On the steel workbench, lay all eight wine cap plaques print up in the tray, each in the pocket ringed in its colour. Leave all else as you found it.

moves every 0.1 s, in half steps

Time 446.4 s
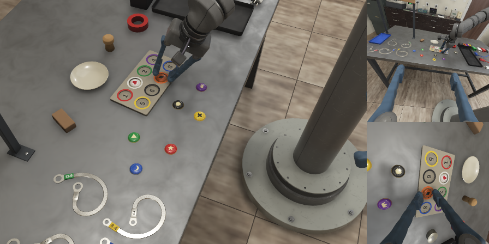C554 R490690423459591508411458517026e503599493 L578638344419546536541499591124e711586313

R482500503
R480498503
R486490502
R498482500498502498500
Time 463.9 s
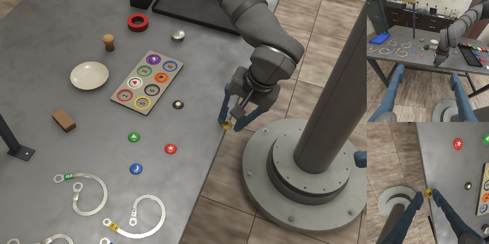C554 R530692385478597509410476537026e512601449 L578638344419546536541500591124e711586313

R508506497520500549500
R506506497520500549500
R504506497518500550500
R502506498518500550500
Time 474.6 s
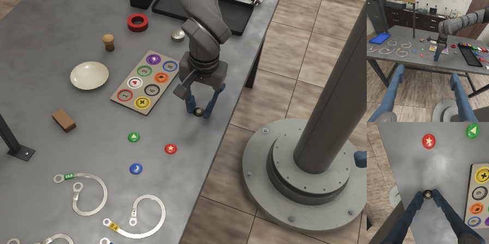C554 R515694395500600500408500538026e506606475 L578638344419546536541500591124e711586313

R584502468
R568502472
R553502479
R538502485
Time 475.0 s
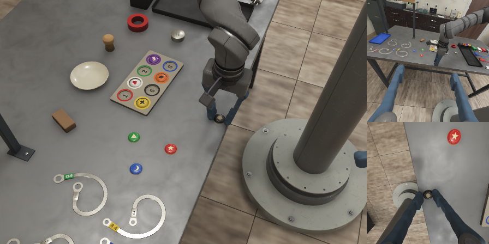C554 R526694390499600500408499539026e508607468 L578638344419546536541500591124e711586313

R529502489
R517500493
R512500496
R506502497
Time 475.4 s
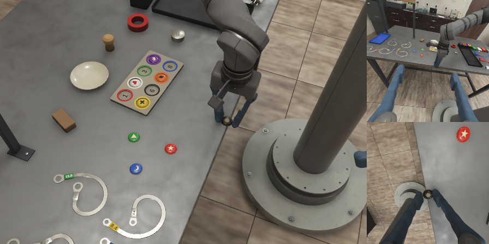C554 R530694388500600500408500539026e508608466 L578638344419546536541499591124e711586314

hold
hold
R496496501
R494490501500500502500
R498488498507500515500
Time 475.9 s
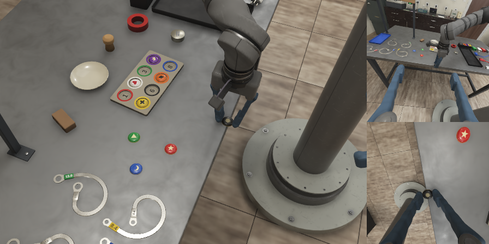C554 R530693388499600500408499539026e508608466 L578638344419546536541499591124e711586314

R507488495513500530500
R513494492517500542500
R511496492518500548500
R509502494518500550500
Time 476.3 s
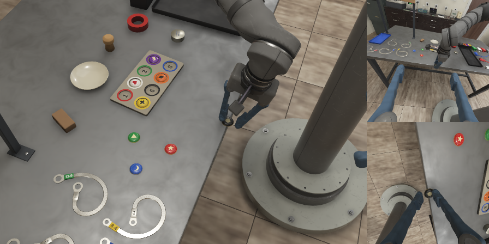C554 R531692387478597509411476537026e511605455 L578638344419546536541500591124e711586313

R508504497518500550500
R508506497520500549500
R506506497520500549500
R504506497520500549500
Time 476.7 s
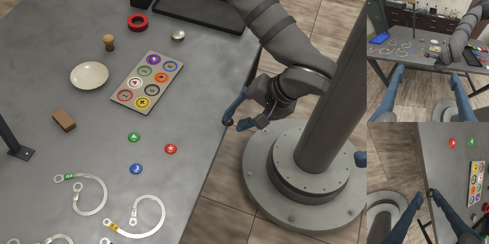C554 R533694387453586520421448533026e519603438 L578638344419546536541500591124e711586313

R502506498518500550500
R500504500518500550500
R498504500518500550500
R494500501520500549500
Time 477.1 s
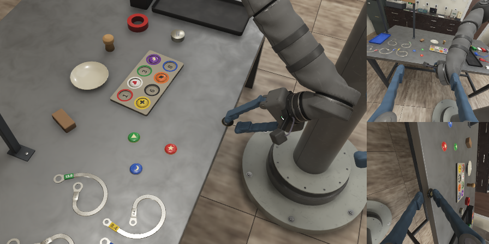C554 R532695387431567529439425526026e532604424 L578638344419546536541500591124e711586313

R492496501520500549500e592534446
R490494504520500549500e589546461
R492494503518498548500e590552471
R490494504518498550500e590558479
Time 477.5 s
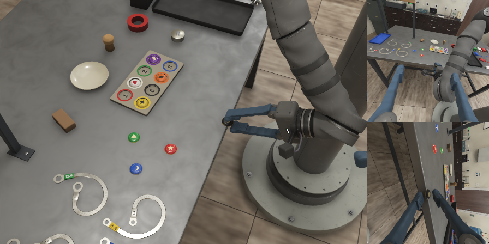C554 R531694388416542536461409516026e547610416 L578638344419546536541500591124e711586313

R490492504518498546500e587556487
R492494503514500534500
hold
R498498500
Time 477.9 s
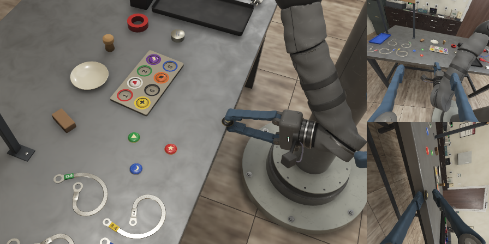C554 R530693388411523538478403509027e559618414 L578638344419546536541499591124e711586314

hold
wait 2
R496498501500498500480
hold
hold
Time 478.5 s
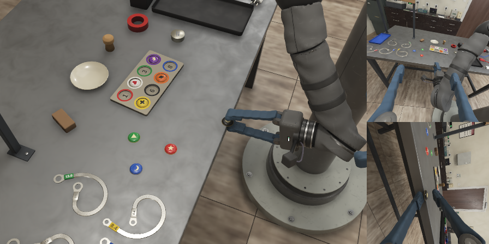C554 R530693388410523537479403509020e559618414 L578638344419546536541499591124e711586313

hold
R496500501
hold
R496500501500500500497
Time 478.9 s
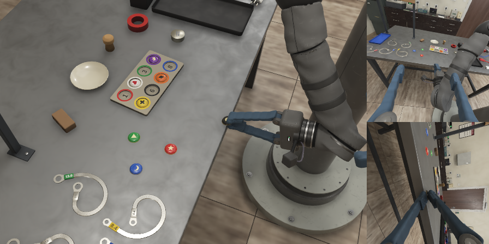C554 R530693388410523537479403509004e559618413 L578638344419546536541499591124e711586313

hold
hold
R488486504496498488500
R481472507494496479500
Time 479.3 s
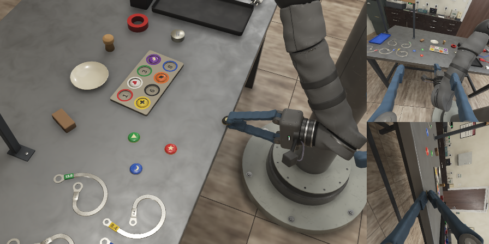C554 R530692388410526536476403509003e558617413 L578638344419546536541499591124e711586313

R462458515491494469500
R451454522492494467500e366428547
R438460529490494465500
R431472534490494465500
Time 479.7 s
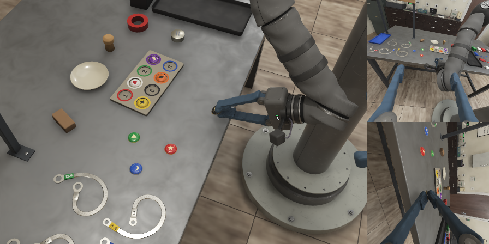C554 R521686392416544531458410513003e538606420 L578638344419546536541499591124e711586314

R423484535490494465500
R421492538490494467500
R419496538490492467500
R419498538490492467500
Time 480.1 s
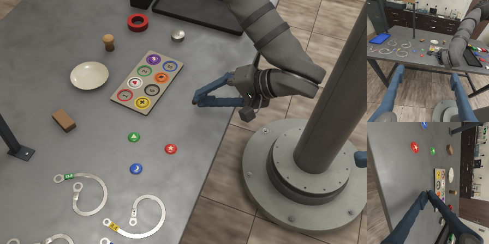C554 R511684397424559526443419516003e519604439 L578638344419546536541499591124e711586313

R419498538490492467500
R419498538490492467500
R419500538488492467500
R419500538488492467500
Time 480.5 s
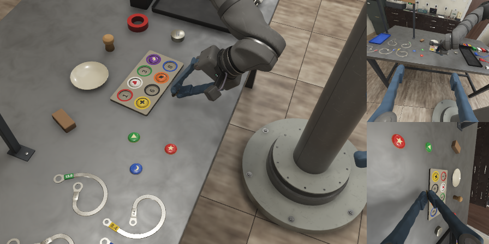C554 R496684405437575519427434518003e508603461 L578638344419546536541499591124e711586314

R419502538488492467500
R423504537490490467500
R433508534490490467500
R447510525490492467500
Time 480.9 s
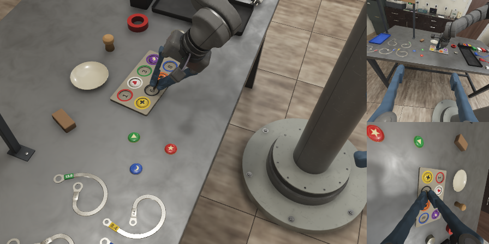C554 R484685411451587512415450517003e503600479 L578638344419546536541499591124e711586314

R466506516492494477500
hold
hold
hold
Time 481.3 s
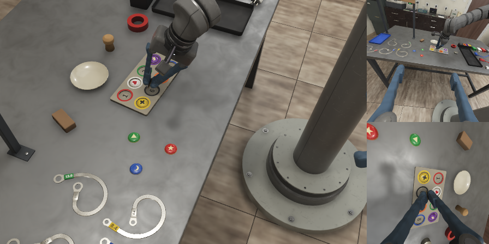C554 R481686412458591508411457517003e503599485 L578638344419546536541499591124e711586314

hold
R498510500
R496518501
R496520501
R496516501
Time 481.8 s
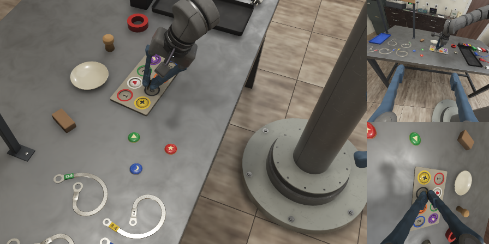C554 R481688412458590508411457517003e503600485 L578638344419546536541500591124e711586313

R496510501
R496506501
hold
hold
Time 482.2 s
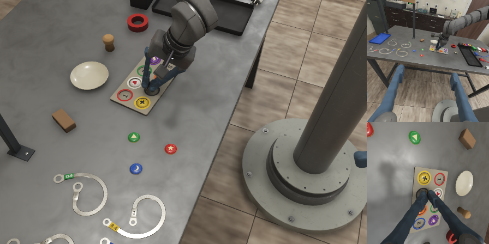C554 R480689412458590508411457517003e503600485 L578638344419546536541500591124e711586313

hold
R500500500500500500520
hold
hold
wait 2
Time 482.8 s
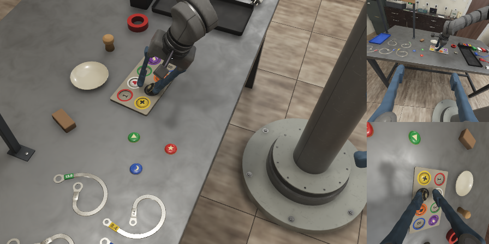C554 R480689412458590508411457517026e503600485 L578638344419546536541499591124e711586313

hold
R504500499
R510504498
R514504498
R516504497
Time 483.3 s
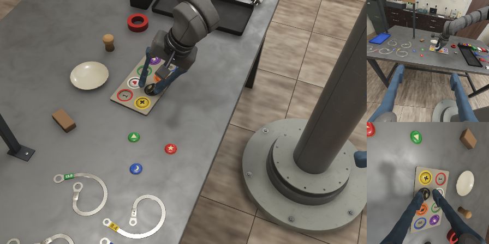C554 R481690412458590508411457517026e503601485 L578638344419546536541499591124e711586313

R515502495
R518500497
R512500498
R496500501
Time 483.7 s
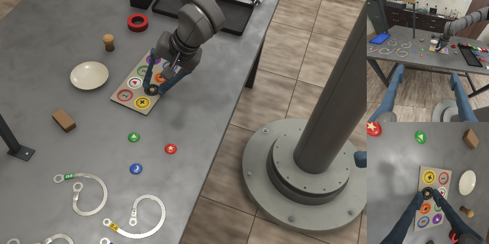C554 R484690412458590508411457517026e503601484 L578638344419546536541499591124e711586313

R484500503
R478500504
R484494503
R490486502
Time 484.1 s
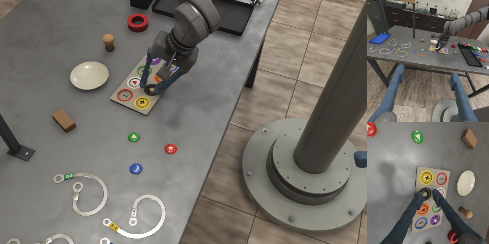C554 R481690412458590508411457517026e503601485 L578638344419546536541500591124e711586313

R500482488499492496500
R511484468502478489500
R519490444505466483500
R524496427507458481500
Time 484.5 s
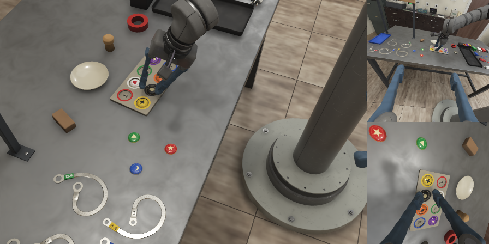C554 R482687410461592506409460511026e503600484 L578638344419546536541500591124e711586313

R527498418507456479500
R527500416507454479500
R526498414506454477500
R528500414506454477500
